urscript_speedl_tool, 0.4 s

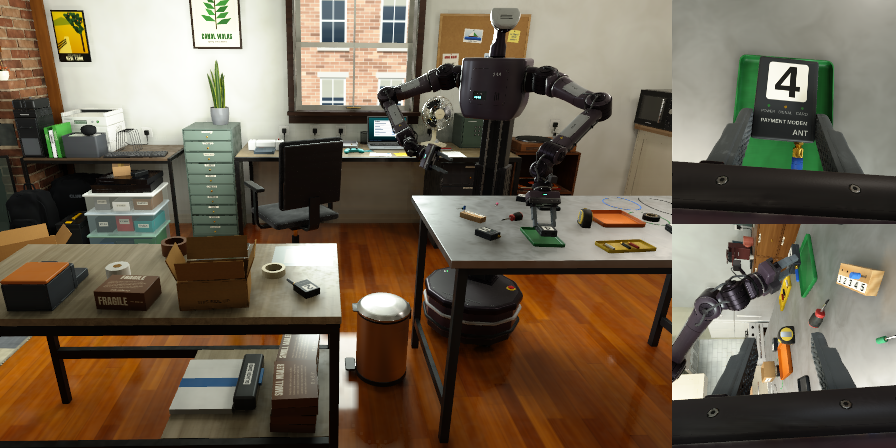R 484 452 1978, 64 23 -73, -29 96 4, 48. L 768 582 1602, -5 82 -57, -100 0 9, 54. Base. Camera 710, 0 34 94, 100 -1 0

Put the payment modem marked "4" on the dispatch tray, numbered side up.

speedl(in_tool([0.001, 0.001, 0.000, 0.00, 0.00, 0.00]), a=5) # right
rq_move(145) # right
speedl(in_tool([-0.034, 0.001, 0.057, 0.03, 0.02, -0.05]), a=5) # left
rq_move(152) # left
set_base([0.000, 0.000, 0.000])
